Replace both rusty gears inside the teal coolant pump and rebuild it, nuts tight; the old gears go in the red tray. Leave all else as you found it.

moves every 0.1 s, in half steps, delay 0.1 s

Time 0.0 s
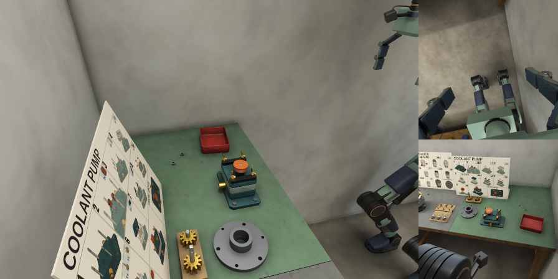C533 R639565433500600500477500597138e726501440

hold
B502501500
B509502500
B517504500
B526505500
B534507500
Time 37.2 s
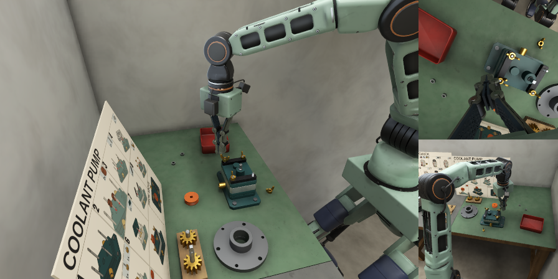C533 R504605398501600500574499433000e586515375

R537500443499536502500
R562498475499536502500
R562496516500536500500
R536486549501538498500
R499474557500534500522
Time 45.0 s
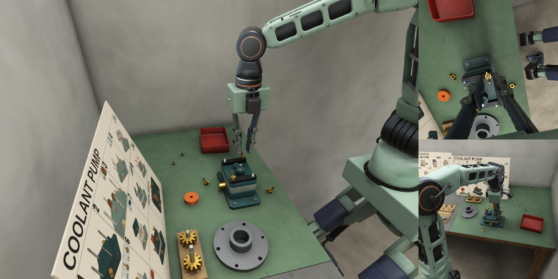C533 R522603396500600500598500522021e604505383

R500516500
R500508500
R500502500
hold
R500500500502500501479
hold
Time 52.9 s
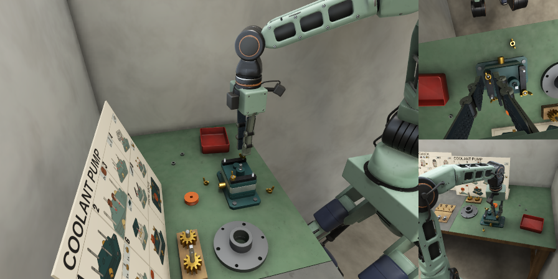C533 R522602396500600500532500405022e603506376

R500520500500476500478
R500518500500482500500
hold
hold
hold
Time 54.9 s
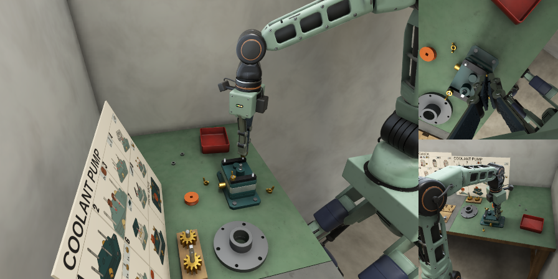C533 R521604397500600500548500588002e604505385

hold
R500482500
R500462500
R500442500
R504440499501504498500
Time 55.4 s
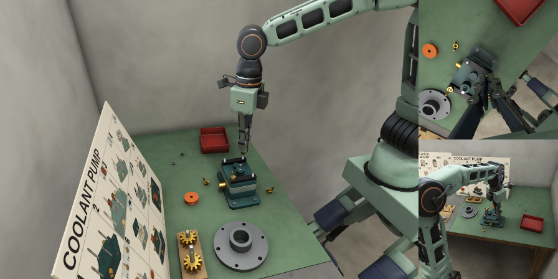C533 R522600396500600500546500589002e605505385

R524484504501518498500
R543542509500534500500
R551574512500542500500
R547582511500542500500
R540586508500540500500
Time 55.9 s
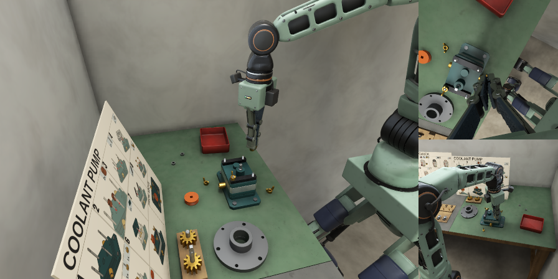C533 R529601398500600500564500577002e611503387

R530586504500538500500
R516570504500524500500
R506552502
R502536501
R500522500e487504489
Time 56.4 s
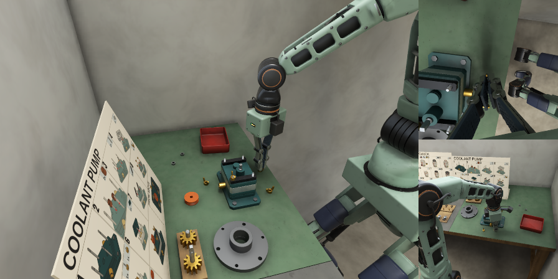C533 R536622399500600500582500557002e608504386

hold
hold
hold
hold
R500500500500500500512
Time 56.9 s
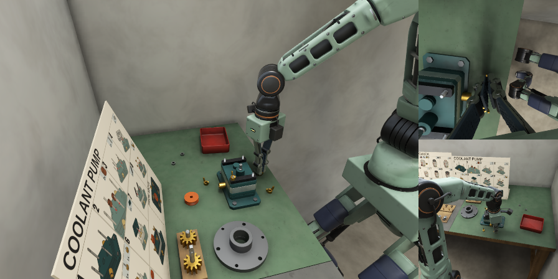C533 R536624399500600500582500558002e606504384

hold
hold
hold
hold
hold
R498490499
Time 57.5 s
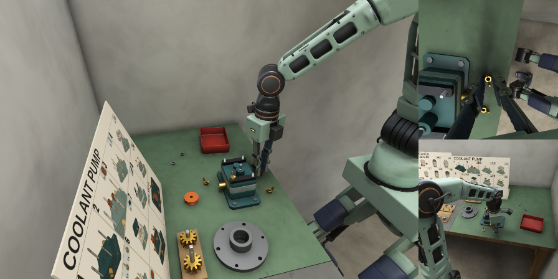C533 R536624399500600500582500558018e606504384

R498476499500502500500
R497446497500510500503
R493420491500516500503
R479406475500520500500
R464406459500522500500
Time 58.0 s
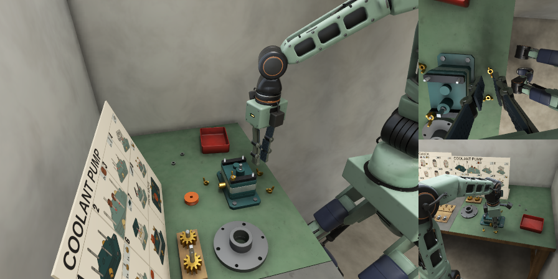C533 R534611398500600500586500550021e612502386

R445424440500520500500
R433446425499520497500
R425472418499520497500
R427494421500520500500
R448526443499520502500
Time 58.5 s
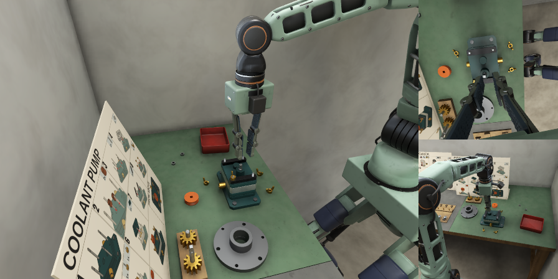C533 R518595380500600500595500533021e605505380

R471546468499520502500
R490534488
R497512497499504502500
hold
hold
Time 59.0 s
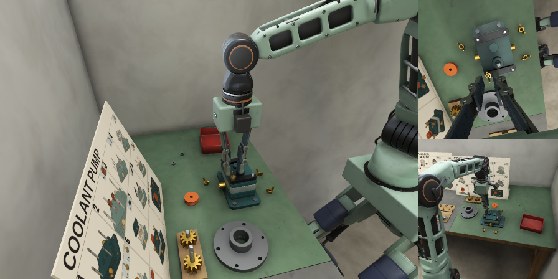C533 R512601374500600500598500521021e597509374

R500510500
R499518502
R499520502
R500516500
hold
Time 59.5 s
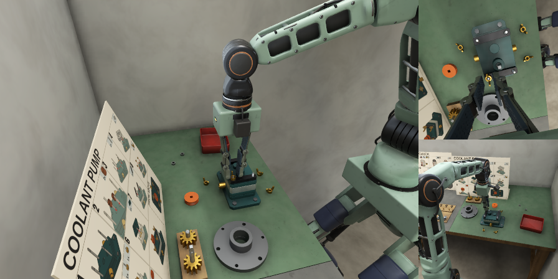C533 R512605374500600500598500522021e597509374

R500502500
R500500500500500500479
hold
hold
hold
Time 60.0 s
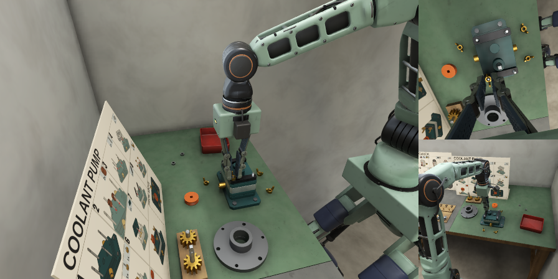C533 R512605374500600500598500522009e596509374

hold
hold
hold
hold
R500500500500456500500
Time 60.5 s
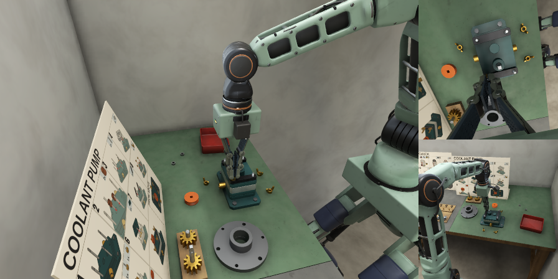C533 R512606374500600500598500522003e596509374

R500500500500412500500
R500500500500398500500
R500500500500396500500
R500500500501396498500
R500500500501394498500
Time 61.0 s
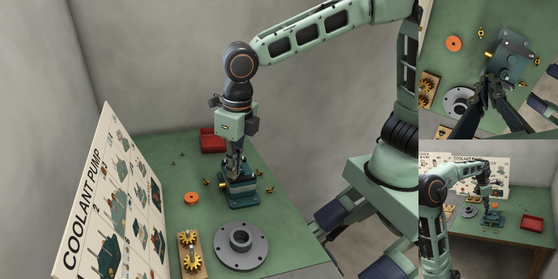C533 R512606374500600500552500586002e596509377

R500500500500396500500
R500498500500404500510
R500498500500438500506
R500500500
hold
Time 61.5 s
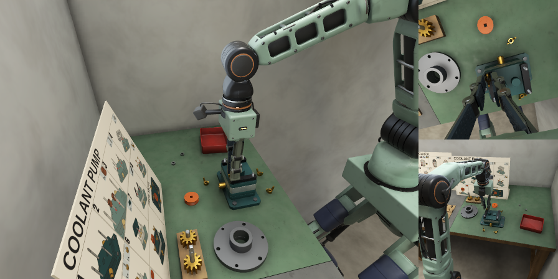C533 R512605374500600500478500598014e596509381

R500498500
R500488500
R499478502500500500500
R493478513
R487484525500500500488
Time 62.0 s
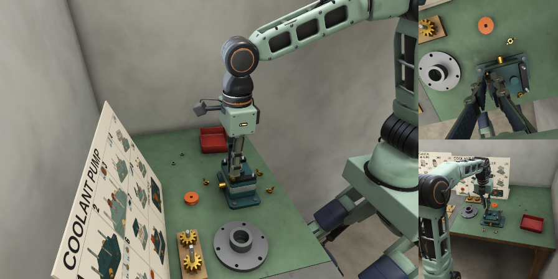C533 R512602374500600500478500598012e596508381

R484494533
R484502528500502500500
R478518503500508500500
R472530473500514500500
R485524448500518500500
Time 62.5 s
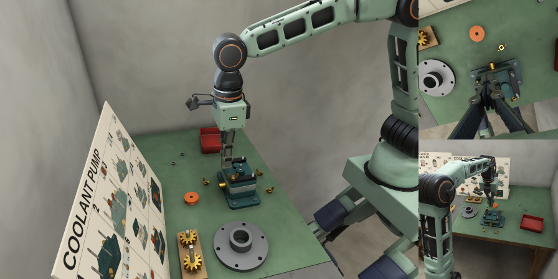C533 R507603379500600500482500598000e592510382

R509508439500518500500
R539500450500518500500
R559500477500518500500
R562500512500518500500
R544496537500518500500
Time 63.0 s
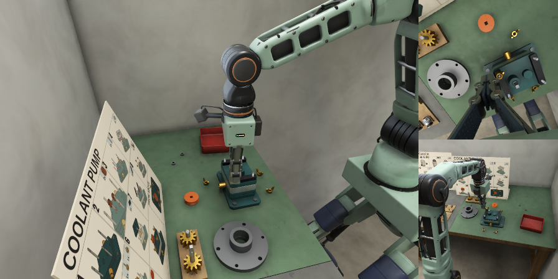C533 R514606368500600500499500600000e595509378

R510482544500518500500
R479468539500518500500
R455476537500518500500
R447496534501518498500
R452518510501518498500
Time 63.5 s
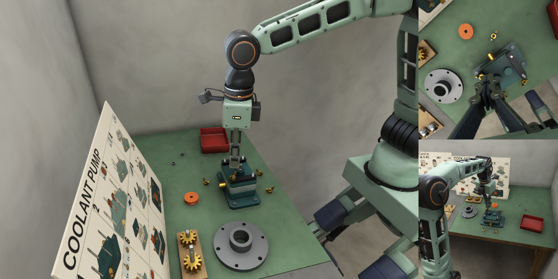C533 R512601379500600500516500599000e598507381

R463532478500518500500
R487524448500518500500
R510508438499518502500e508500471
R537500450501518503500
R557498476500518500500
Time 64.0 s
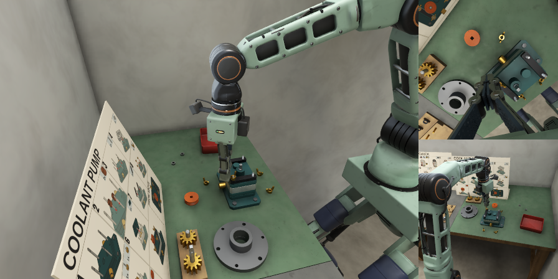C533 R507606370500600500533500594000e591512376

R560498511500518500500
R543496539500518500500
R512482543498518499500
R478470537500518500500
R455476537501518498500
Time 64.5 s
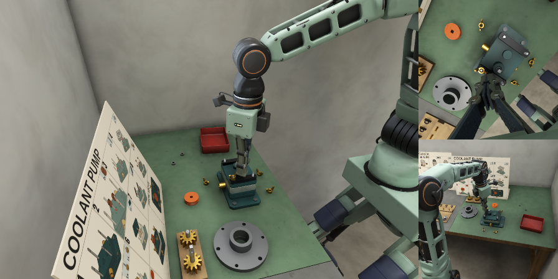C533 R517603375499600499549501587000e601507379

R449496537501518498500
R452518510500518500500
R463532478500518500500
R485524448502518501500
R510508438501518503500
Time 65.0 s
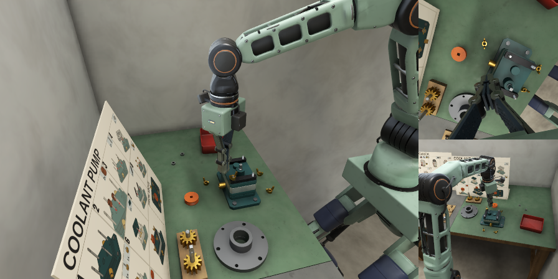C533 R505605376501600500563499577000e590512376

R538498452499518502500
R558498474497518501500
R557498512500518500500
R543496539500518500500
R512482543501518498500
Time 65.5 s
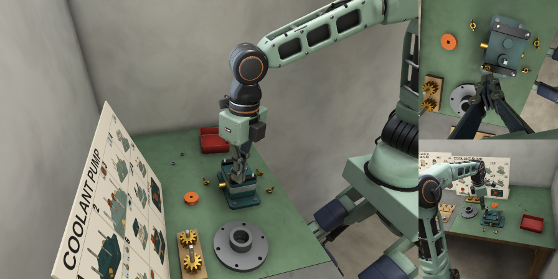C533 R517605370499600500575500566000e599508375

R479470535501518498500
R455476537501518498500
R449494537500518500500
R452518510500518500500
R464532476500518500500
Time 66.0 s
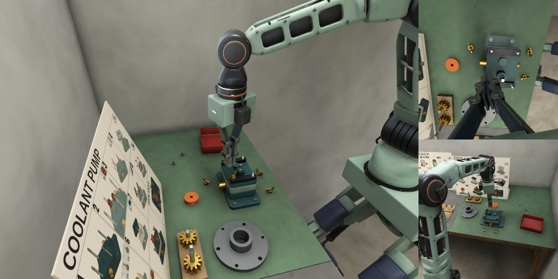C533 R510601380500600500585500553000e595509377

R485524448500518500500
R509506439499518502500
R538498452499518502500
R557500478500516500500
R559500513500518500500
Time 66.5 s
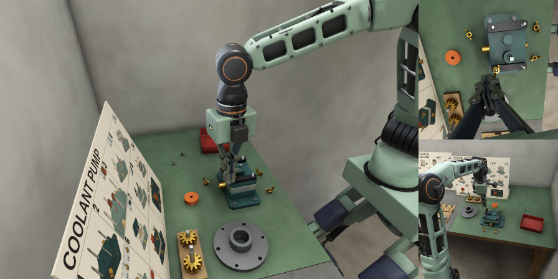C533 R510605368500600500593500536000e593511372

R547496536500518500500
R510480542500518500500
R478470537501518498500
R455476537501518498500
R449496535500518500500
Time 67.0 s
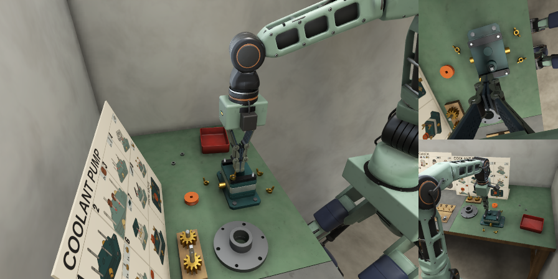C533 R514601377500600500598500520000e600507375

R452518510500518500500
R463530478500518500500
R485524448500518500500
R510508438499518502500
R538500452501518503500
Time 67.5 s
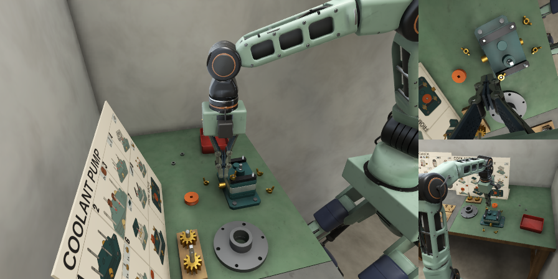C533 R506605373501600500600499503000e590513371

R557498478500518500500
R558498510500518500500
R544496537500518500500
R510482542500518500500
R483470534501516498500
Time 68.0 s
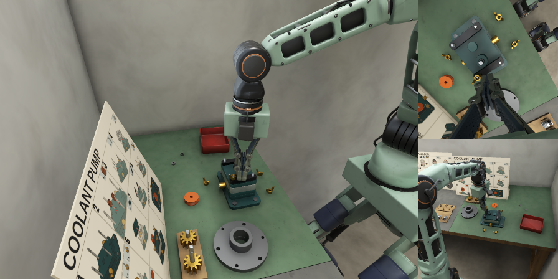C533 R518604373499600500599501485000e601508373

R481478517499510497500
hold
hold
hold
R476500519502508501500
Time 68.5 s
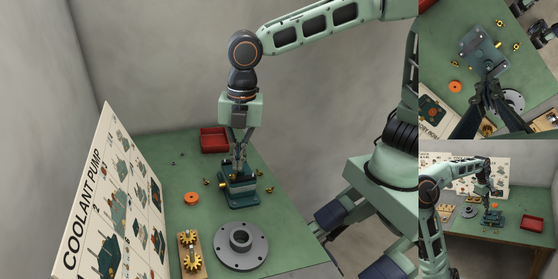C533 R515601376500600500598500479000e600508374

R454502532502516501500
R452518510500518500500
R464530476500518500500
R485524448500518500500
R509508439499518502500
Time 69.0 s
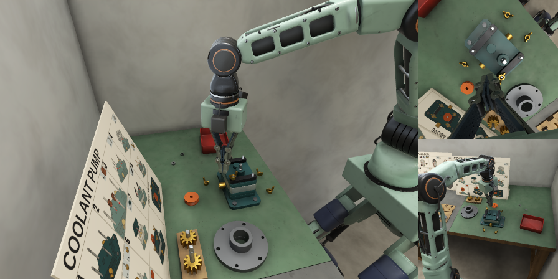C533 R506604377501600500594499467000e591513370

R538498454499518502500
R559498477500518500500
R559500508500518500500
R542496538500518500500
R512482545499518497500
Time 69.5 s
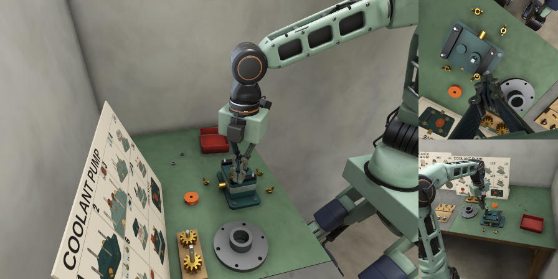C533 R515605369499600500587501451000e600509369

R481470536498518499500
R456478535500518500500
R449496535501518498500
R452518510501518498500e451530476
R463530478502518501500
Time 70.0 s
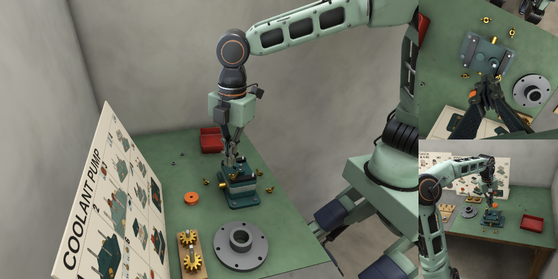C533 R509601380501600500576499435000e595511371

R487522448501516503500
R509508439499516502500
R538500454499518502500
R558500474500518500500
R560498511500518500500
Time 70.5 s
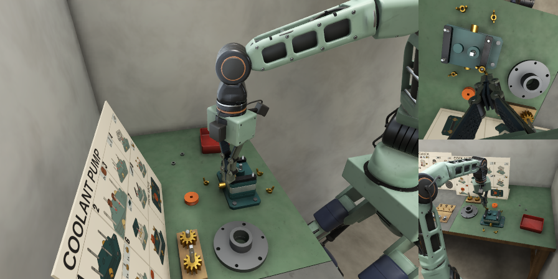C533 R511605368500600500565500424000e594513364

R542496536498518499500
R504484536500518500500
R469474521501518498522
R466482507
R480498501
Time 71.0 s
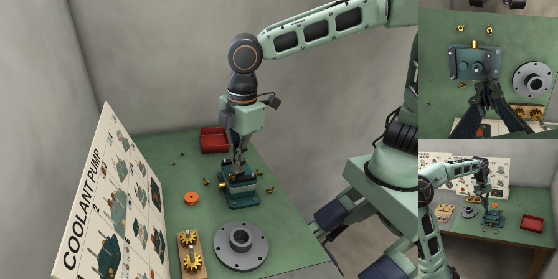C533 R513601374500600500551500414000e600510367

hold
R499502497
hold
hold
hold
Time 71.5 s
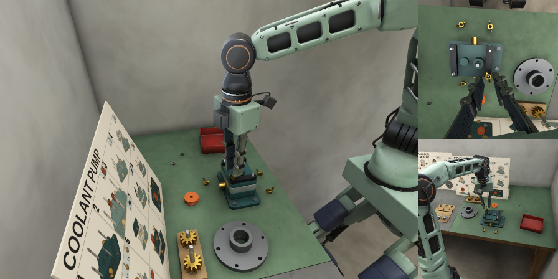C533 R512601374500600500551500414022e597511366

hold
R500512500500498500500
R500522500500496500478
R500518500500496500500
hold
hold
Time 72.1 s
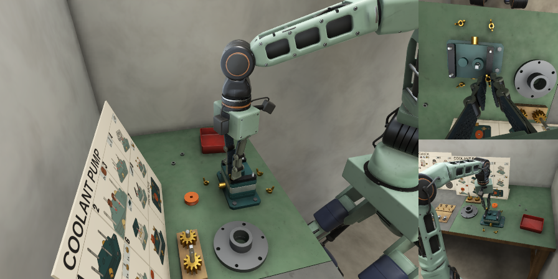C533 R512605374501600500553500415006e596511366

hold
hold
R500498500499492502500
R500496500499454502500
R500494500500412500500
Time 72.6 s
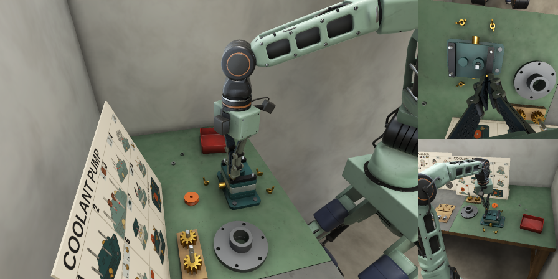C533 R512605374500600500559500419003e597511366

R500494500500392500500
R500492500500388500500
R500492500500390500500
R500492500500388500500
R500492500500388500500
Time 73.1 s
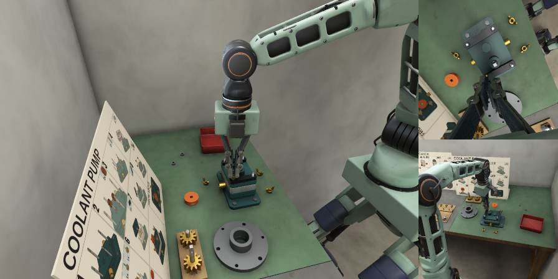C533 R512605374500600500600500507003e597510372

R500492500500388500500
R500498500500388500500
R500504500501398498500
R500502500501436498500
hold
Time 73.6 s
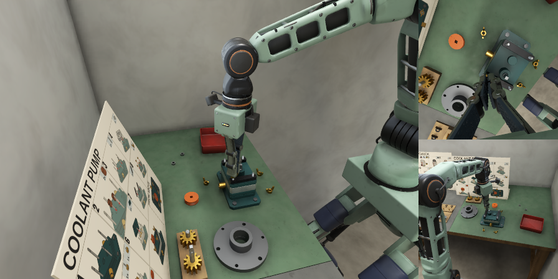C533 R512604374500600500555500584002e596509377

hold
hold
R500484500
R500464500
R502442501
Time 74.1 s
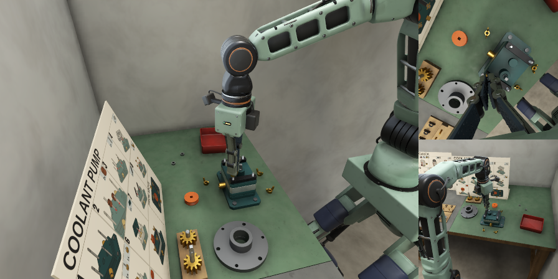C533 R512601374500600501546499589002e596509377

R498440499498498499500
R477484494498486499500
R455542490500472500500
R446578489500466500500
R452584491500466500500
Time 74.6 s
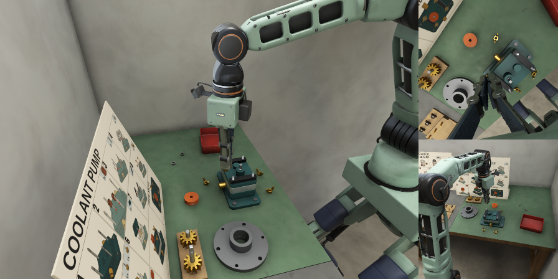C533 R506599372501600500533500594002e593510377

R462586493499466502500
R470586494499470502500e460530486
R484572496501482503500e475522487
R496554499
R500534500
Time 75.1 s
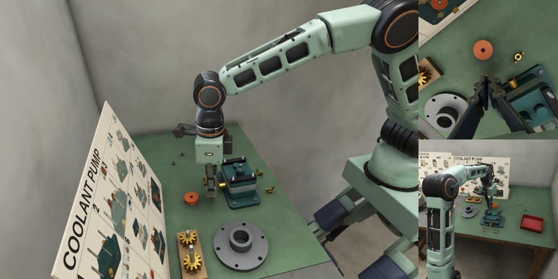C533 R498621371500600500509500600003e580519374

R500522500
R500510500
hold
hold
R500502500
R500500500498500499512
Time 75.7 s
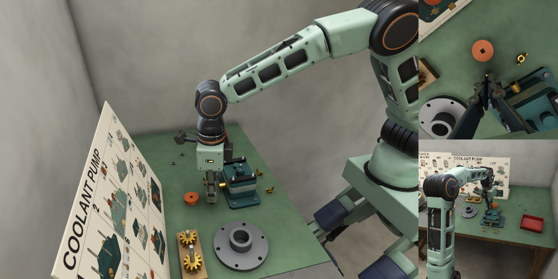C533 R498624371500600500509500600003e579520373

hold
R500498500500500500500
hold
hold
R500500500
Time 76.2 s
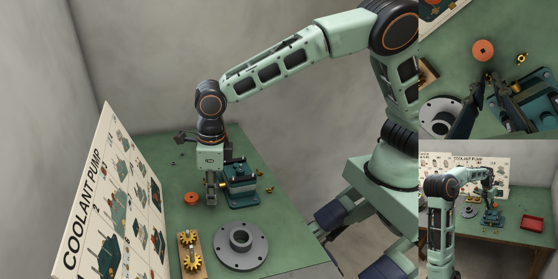C533 R498624371500600500509500600018e579520373

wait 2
R500490500
R500476500500498500504
R504442501500488500500
R512412502500478500500
R535402508500474500500
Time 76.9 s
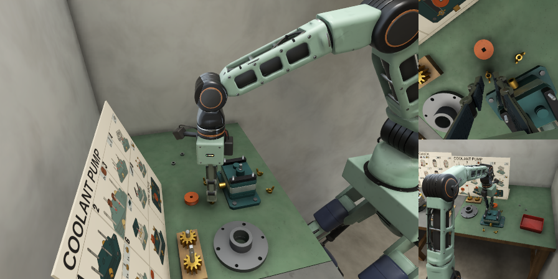C533 R498618371500600500505500600022e581518374

R559418513500472500500
R563466514500472500500
R554510511501476498500
R530522506501484498500
R510508501
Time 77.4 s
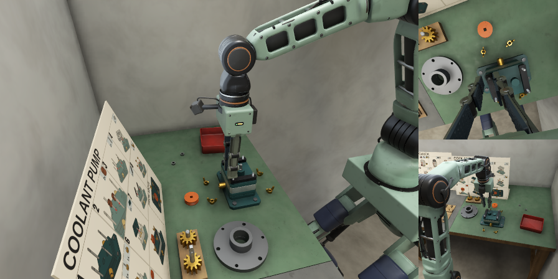C533 R511603374499600500481500598022e596509380

hold
hold
R500512500
R500524500501502498500
R500526500
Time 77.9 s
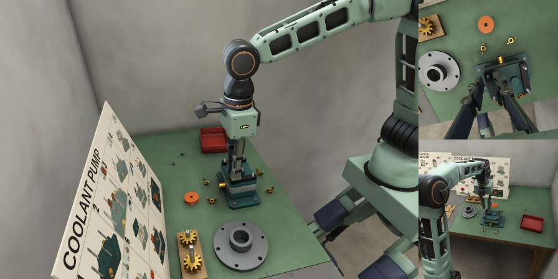C533 R513605374500600500478500598022e596508380

R501522498
R500512500
R500504500
hold
R500500500500500500478
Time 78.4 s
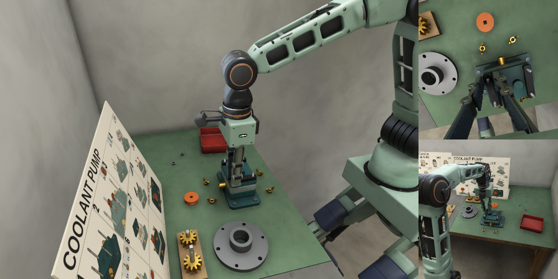C533 R513610374500600500479500598022e594509379

R500500500
hold
hold
hold
hold
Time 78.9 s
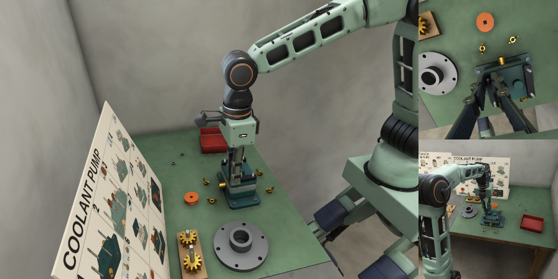C533 R513610374500600500479500598013e594509379

hold
hold
R500478500
R500452500
R500424500
